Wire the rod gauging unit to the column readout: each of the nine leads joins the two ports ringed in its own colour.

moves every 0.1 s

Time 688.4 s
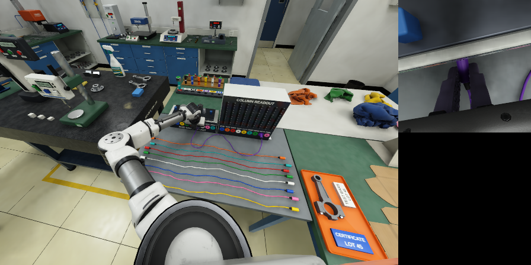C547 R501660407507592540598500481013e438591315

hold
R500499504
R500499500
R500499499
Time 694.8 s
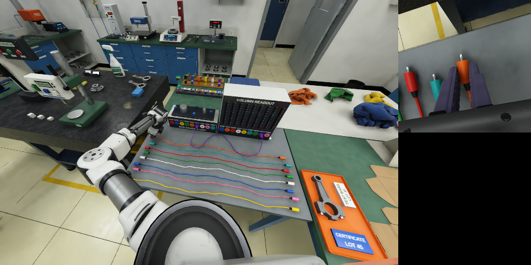C547 R430665393459591511526500597013e428595302

R517458503500516500500e492474494
R523463503500518500500e493478493
R526475502500519500500e495487494
R529487502500520500500e497492496
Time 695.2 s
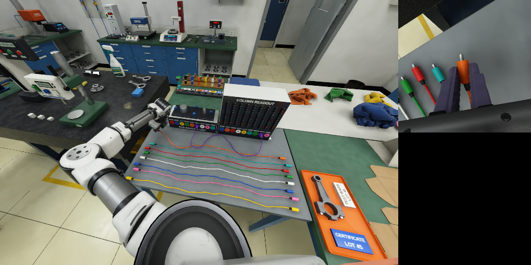C547 R440652394463590522551500586013e425587299

R531495501500520500500e498494498
R532499501500519500500
R533500501500519499500
R533498501500519499500
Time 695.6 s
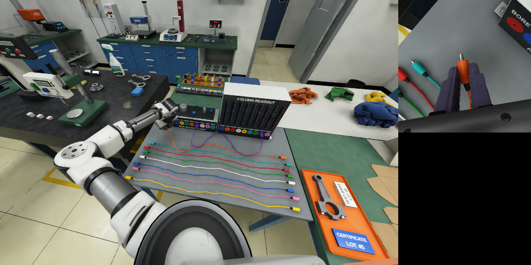C547 R454649395471591531574500568013e425583298

R532500500500519500500e501498501
R533500500500519500500e502496503
R533500500499519500500
R533500500499520499500
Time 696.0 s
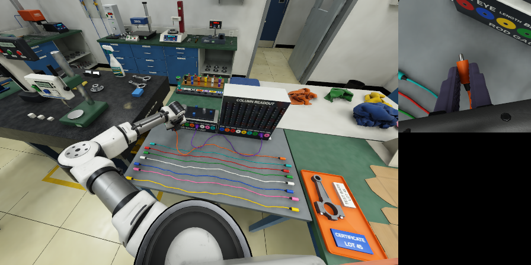C547 R468651394481591538590501544013e425584299

R533498500500520499500
R533499499500519500500e503498504
R533500500500519500500e503498505
R531504503500519500500e505501507
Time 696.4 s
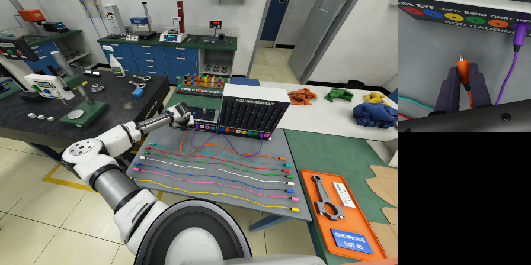C547 R482651394493591542599500516013e427584302

R528510506500519499500e506507508
R521516512500517499500e507509509
R514522515500514500500
R508519514500510500500
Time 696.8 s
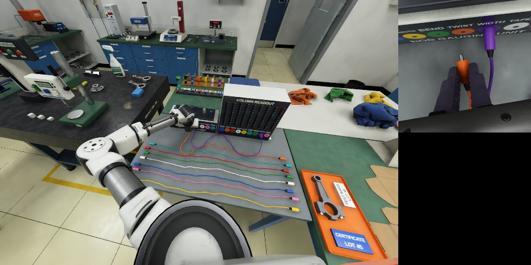C547 R490658399503591542600500493013e430588306

R504514509500506500500
R501507504500503500500
hold
hold
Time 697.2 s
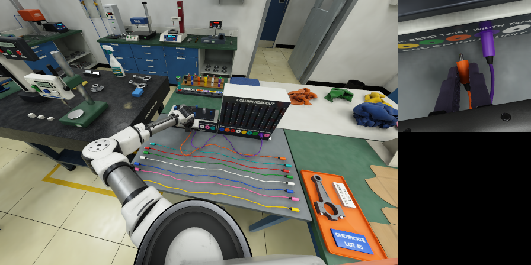C547 R491661401505591542599500489013e432590307

R500500500
R500500501500501500500
R500500506500504500500
R501500511500507500500
R501500513501506500500
